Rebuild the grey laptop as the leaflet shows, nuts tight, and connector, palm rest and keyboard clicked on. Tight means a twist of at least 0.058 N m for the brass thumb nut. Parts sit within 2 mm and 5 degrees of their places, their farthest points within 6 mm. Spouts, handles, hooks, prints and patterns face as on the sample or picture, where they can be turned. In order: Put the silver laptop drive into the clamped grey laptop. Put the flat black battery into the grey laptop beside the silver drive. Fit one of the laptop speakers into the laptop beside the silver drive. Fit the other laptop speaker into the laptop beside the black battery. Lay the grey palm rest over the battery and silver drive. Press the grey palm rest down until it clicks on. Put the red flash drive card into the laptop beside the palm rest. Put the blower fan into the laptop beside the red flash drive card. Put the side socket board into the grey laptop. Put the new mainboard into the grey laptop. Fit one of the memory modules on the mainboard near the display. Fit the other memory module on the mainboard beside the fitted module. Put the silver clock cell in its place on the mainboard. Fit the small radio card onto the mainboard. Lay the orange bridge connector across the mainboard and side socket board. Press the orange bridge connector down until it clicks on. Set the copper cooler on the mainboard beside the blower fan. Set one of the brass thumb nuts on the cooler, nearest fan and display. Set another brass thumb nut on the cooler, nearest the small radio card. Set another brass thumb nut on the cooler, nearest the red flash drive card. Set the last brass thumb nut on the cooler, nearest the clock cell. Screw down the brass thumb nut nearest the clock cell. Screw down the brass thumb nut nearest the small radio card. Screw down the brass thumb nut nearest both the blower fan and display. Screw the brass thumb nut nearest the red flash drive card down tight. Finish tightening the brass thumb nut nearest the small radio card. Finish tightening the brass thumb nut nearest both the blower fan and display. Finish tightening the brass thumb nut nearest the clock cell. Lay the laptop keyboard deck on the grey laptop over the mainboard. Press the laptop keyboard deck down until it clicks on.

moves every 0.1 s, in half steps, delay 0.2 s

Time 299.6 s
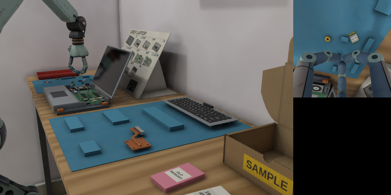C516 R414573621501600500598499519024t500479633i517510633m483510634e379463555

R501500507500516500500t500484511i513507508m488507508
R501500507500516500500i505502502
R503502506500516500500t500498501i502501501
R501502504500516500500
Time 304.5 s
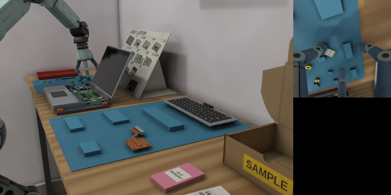C516 R421580632513599495593486465073t500455646i539523647m462522646e381474566

R501502516
R501502516
hold
R501502504
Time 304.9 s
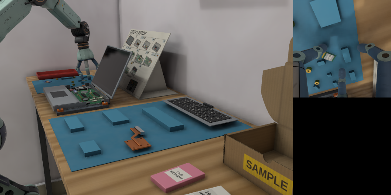C516 R421580635513599495593486465073t500456646i539523647m462522646e381477568

hold
Rt500498501
hold
R500500500
R499496501500500500500t500498500
R497494500
R496490498501500501500t500504496i496498495m505498494
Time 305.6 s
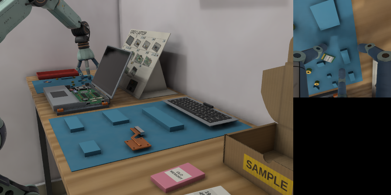C516 R421580636513599495593486465074t500455647i539523647m462522646e381477568

R494490497501500504500t500510492i489494487m511494487
R494492497503500506500t500512488i489494487m510494488
R492496497503500506500t500512489i490494491m509495492
R490498495501500507500t500509494i497498497m503498498
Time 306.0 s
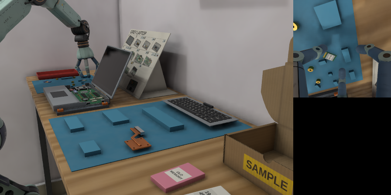C516 R420578636511599496593489465056t500461641i531518638m470517637e381475567

R489498497501500507500i498498499m504498499
R490498495504500507500t500503500i497498500
R490500495504500507500t500496504i496498499m504498499
R490502495501500507500t500494503i498499500m501499500
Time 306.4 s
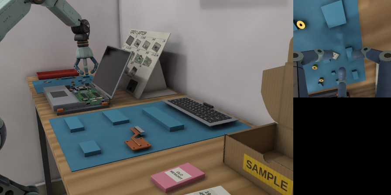C516 R418577635506600498594494465040t500472633i525514633m476514633e381474566

R492504497501500507500t500502498
R496504498
R497504500501500501500
R497504500501500501500
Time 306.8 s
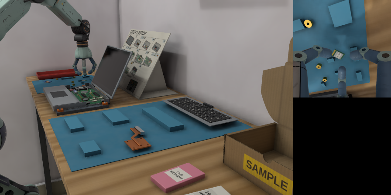C516 R416578634501600500594499465038t500471634i523513633m478513633e382473565

R499504499
hold
hold
R499498499
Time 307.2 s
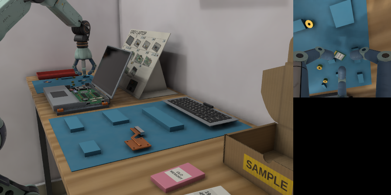C516 R416579634500600500594500465036t500474632i523513633m478513633e382473565

R499498496t500494500i505503500m494503500
R499496493t500491507i516509514m484509514
R500494492t500484514i515509514m485509514
R499492490
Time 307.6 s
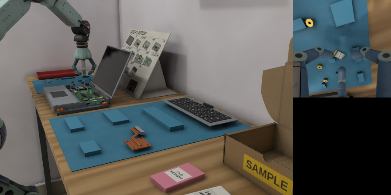C516 R415578633500600500594500465048t500469634i528516637m472516637e382473564

R498492489500502500500m497502503
R498492486
R499492487
R499492487t500498500
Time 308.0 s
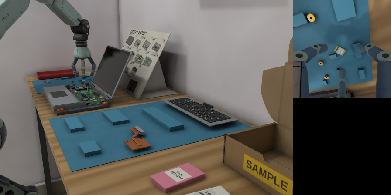C516 R415576630500600500593500465072t500457647i539522647m461522647e381470562

R499494487
R499496490t500499500
R499500490
R499504493
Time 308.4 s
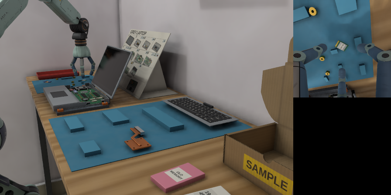C516 R415575628500600500593500464074t500455647i539522647m461522647e381468560

R500504497
hold
hold
hold
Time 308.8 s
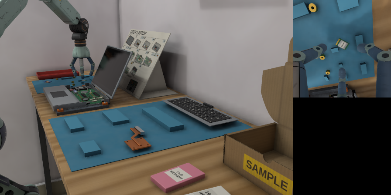C516 R415576627500600500593500464074t500455647i539522647m461522647e381468560

R508502503497500494500
R517506506496500490500
R519510509493502487500
R521512508494500484500
R517510506496500487500
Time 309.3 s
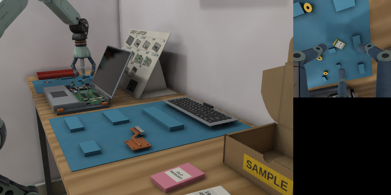C516 R417576628505600498593495464074t500455647i539522647m461522647e381470562

R510508505498500491500
R506504503
R503502500
hold
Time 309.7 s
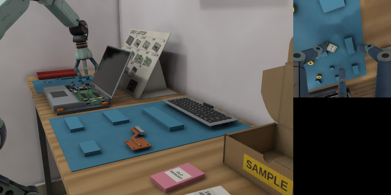C516 R421578629513599495592486465074t500455647i539522647m461522647e381472564

hold
hold
R500504500
R500508500
R499510501
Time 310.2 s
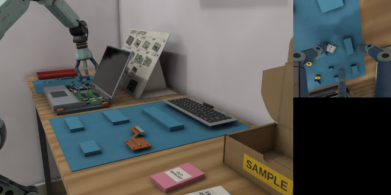C516 R421579629513599495592486465074t500455647i539522647m461522647e381472564

R499510501
R500500500
hold
Rt500499500
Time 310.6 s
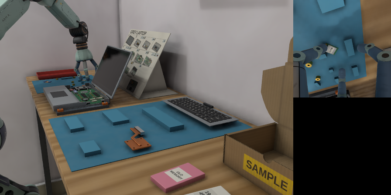C516 R421580629513599495593486465073t500456646i539522647m461522647e381472564

hold
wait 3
R501500507
R501500513
R501502516
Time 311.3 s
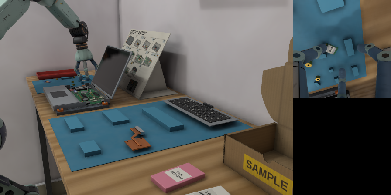C516 R421580629513599495592486465074t500455646i539522647m461522647e381472565

R501502516
R502502517
R502504517
R502502517
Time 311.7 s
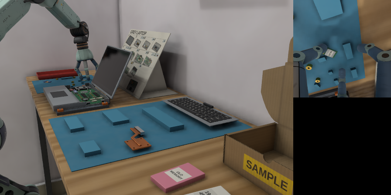C516 R421580632513599495592486465073t500455646i539522647m461522647e381475567

R501502516
R501502510
hold
Rt500498501
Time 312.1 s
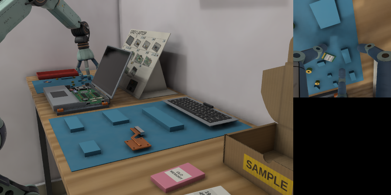C516 R421580636513599495593486465073t500456646i539522647m461522647e381477569

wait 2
R500500500
R500496500500500500500
R497492500t500498500
R496490498500500503500t500505495i495497493m505497493
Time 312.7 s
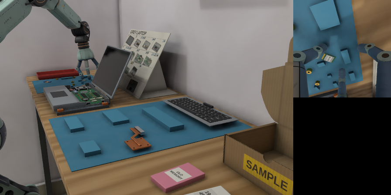C516 R421580636513599495593486465074t500455647i539522647m461522647e381477568

R494492497501500504500t500511491i490494486m511494486
R494492497503500506500t500512487i490494487m510494487
R492494497503500506500t500512490i490494492m509495492
R490498495503500506500i496498498m503498498
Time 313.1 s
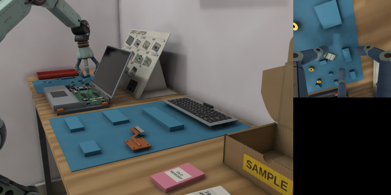C516 R420578635510599496593489465052t500465638i529517635m471516635e381475567

R489500497502500509500t500505498i496498499m504498499
R490500495502500509500t500503500i498499500
R492500497503500506500t500494504i496498499m504498499
R492500497503500506500t500495502i499499500m501499500
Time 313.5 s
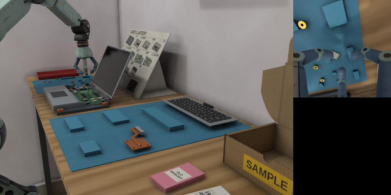C516 R418577635505600498593495464039t500473633i524514632m476514632e381474566

R492502497503500506500t500502498
R494504497501500504500
R496506498501500504500t500505498
R499506499
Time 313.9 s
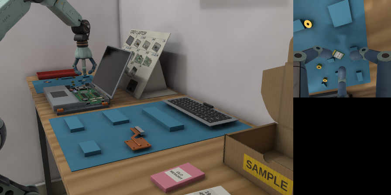C516 R416578634501600500593499464037t500472633i522513632m478513632e382473565

hold
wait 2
R499500499
R497498497t500493501i506503501m494503501
R497496494t500490507i516509514m484509514
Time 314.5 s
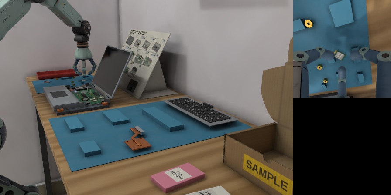C516 R416579634500600500593500464036t500474632i522513632m478513632e382473565

R499494493t500483514i515509514m485509514
R500492489
R499492487500502500500i503502503
R498492486
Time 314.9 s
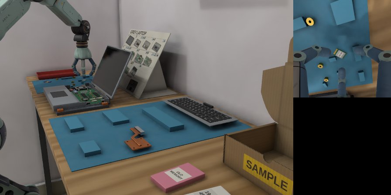C516 R415578632500600500593500464068t500460643i537521645m463521645e382472563

R498492486
R499492487t500499499
R498494489t500499500
R499496490
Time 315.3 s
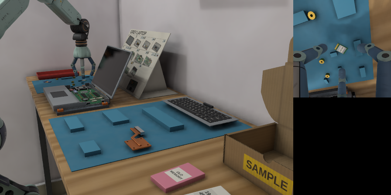C516 R415576629500600500593500464073t500456647i539522647m461522646e381469561

R500500492
R500502494
R499504496
hold
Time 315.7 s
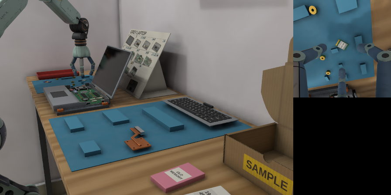C516 R415575627500600500593500464074t500455647i539522647m461522647e381468560

hold
hold
R510502505497500494500
R518506508495500488500
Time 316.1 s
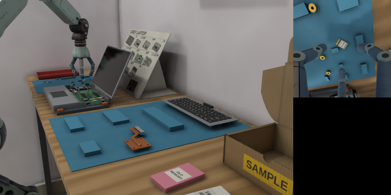C516 R415576627500600500593500464074t500455647i539522647m461522647e381468560

R519510509495500486500
R519510509495500486500
R517510506495500488500
R511510503496500493500
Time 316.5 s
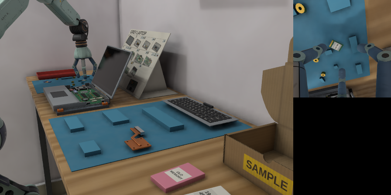C516 R419577629509599496593490464074t500455647i539522647m461522647e381470563

R506504503499500496500
hold
R500500500
hold
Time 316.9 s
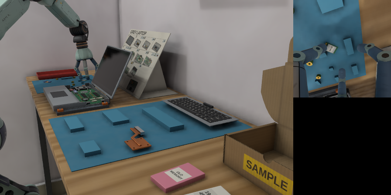C516 R421579629513599495592486464074t500455647i539522647m461522647e381472564

hold
R500504500
R500508500
R501510499
R501510499
R500500500
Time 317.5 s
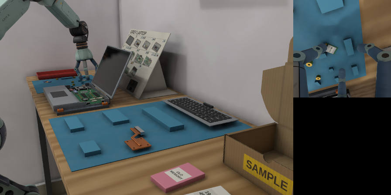C516 R421580629513599495592486464074t500455647i539522647m461522647e381472565

hold
hold
hold
hold
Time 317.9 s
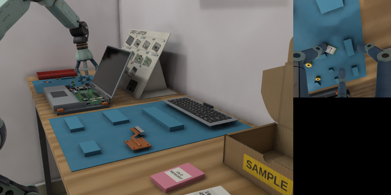C516 R421580629513599495592486464073t500455647i539522647m461522647e381472565

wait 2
R500500506
R501502513
R502502514
R502502514
R502502517
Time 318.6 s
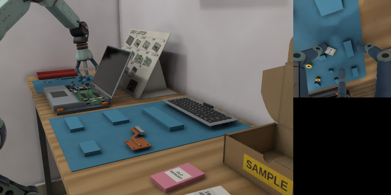C516 R421580631513599495592486464073t500456647i539522647m461522647e381474566

R502502517t500499500
R502502517
R501502516
R500502511
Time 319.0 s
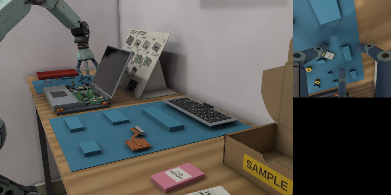C516 R421580634513599495592486464073t500456646i539522647m461522647e381476568

Rt500498500
R501502501
hold
hold
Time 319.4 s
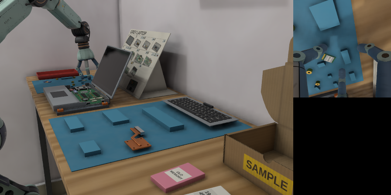C516 R422580636513599495592486464073t500455646i539522647m461522647e381477569

R500498500t500498501
R497496500500498500500
R496492498501492501500t500499500
R493490495501488501500t500504497i496498495m504498495
R490492493501482504500t500510492i489494486m510494487
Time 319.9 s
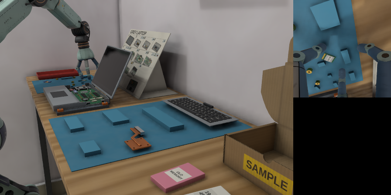C516 R421579636512599495593487467075t500454647i539522647m461522647e381476568

R485494492501476507500t500512488i490494487m511494487
R483498491502472509500t500512489i491495491m509495491
R485500489501468510500t500507497i500500501m500500501
R486504491500468508500t500499502i499500501m500500501
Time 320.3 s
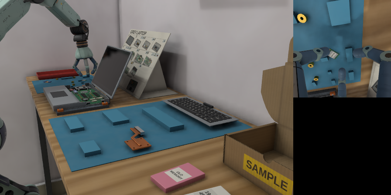C516 R418578634509600499598491483047t500467635i527516633m473516633e381473565

R488508492500470508500t500497501i498499499m502499499
R492510494500474508500t500500497i498499498m502499498
R494512497501476507500t500504496m502499498
R496510498500482506500t500505497i499499499
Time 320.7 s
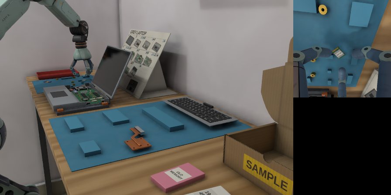C516 R415579632503600500600497506045t500467635i525515633m474515633e381472564

R497506500500490503500t500499500i498498499m502499499
Rt500499500i496498498m503498498
R500502500500498500500t500501500i499500500m501500500
Ri501501501
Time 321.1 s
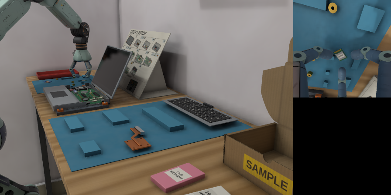C516 R415581632500600500599500515041t500469633i523513632m476514632e382473565

R500500500
Rt500501500
R500504497
R500508497
R500514500
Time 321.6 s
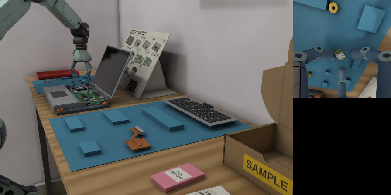C516 R415581632500600500599500516040t500472633i524514633m476514632e382473565

R500516500
R500514500
R500508500
R500504500
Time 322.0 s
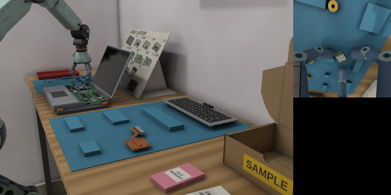C516 R415584632500600500599500515040t500472633i524514633m476514632e382474565

hold
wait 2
R500502500
hold
R500502500499500501500
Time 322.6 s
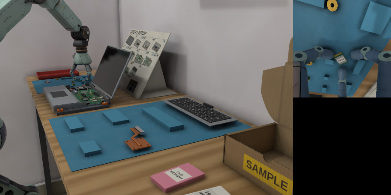C516 R415585632500600500599500515040t500472633i524514633m476514632e383475566

R500502500t500505500i496497500m504497501
Rm504497500
Rt500505500i495497500m504497500
Rt500503500i495497500
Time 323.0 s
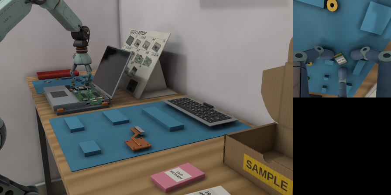C516 R415585632500600500599500515036t500474633i523513633m478513633e383475566

Rt500503500i495498500m499500500
R500502500t500503500i496498500m499501500
Rt500504500i496498500
Rt500504500i496497500
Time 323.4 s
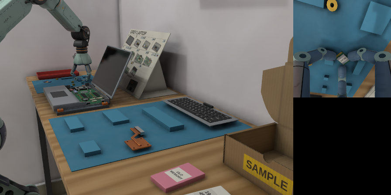C516 R415585632500600500599500515027t500479633i517510633m480511633e383475566

Rt500504500i496497500
Rt500504500i501500500
Rt500504500i501501500
Rt500500499i497499499m503498499
